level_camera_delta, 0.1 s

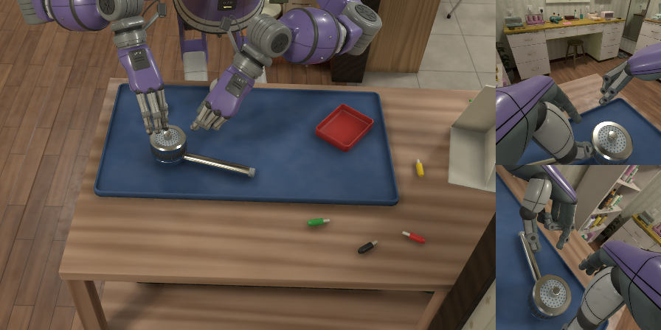R -172 854 906, 0 100 0, 41 0 -91, 96, tips 15 -12 123, 21 106 124, 4 106 125, -13 107 122. L -77 858 883, -53 84 12, 22 0 97, 19, tips 15 -23 124, 15 -70 126, 6 -44 74, -10 -40 66. Base. Camera 998, 2 75 66, 100 -3 0

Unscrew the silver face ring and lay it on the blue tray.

R500500500 L500500500500500500501t500501500i500500500m500499500r500501500 B509521488
